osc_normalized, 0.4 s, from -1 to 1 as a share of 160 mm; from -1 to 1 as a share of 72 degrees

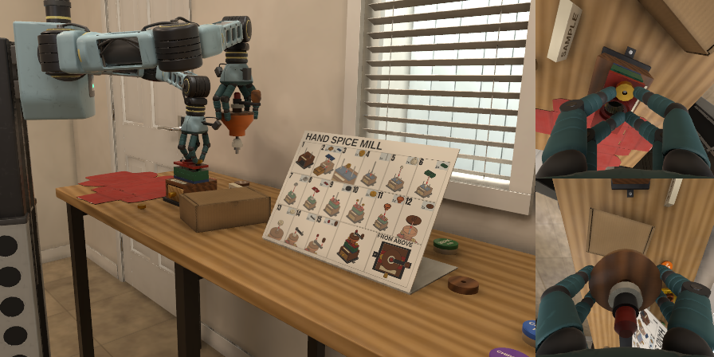R 490 -158 302, 0 0 -100, 92 39 0, 76, tips 19 -45 131, 19 47 131, -19 47 131, -19 -45 131. L 409 69 152, -6 6 -100, -71 -70 0, 19, tips 19 18 131, 19 -18 131, -19 -5 127, -19 7 127. Base. Camera 148 -1403 406, 32 92 -21, 95 -33 1

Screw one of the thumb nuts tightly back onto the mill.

[0.001, -0.004, -0.001, 0.000, 0.000, 0.000, -0.10, 0.000, 0.000, 0.000, 0.000, 0.000, 0.000, 0.000, 0.000, 0.000, 0.000, 0.000, 0.000, 0.067, 0.012, -0.004, -0.002, 0.003, -0.483, 0.93, 0.000, 0.000, 0.000, 0.000, 0.000, 0.000, 0.000, 0.000, 0.000, 0.000, 0.000, 0.000, 0.000, 0.000, 0.000]
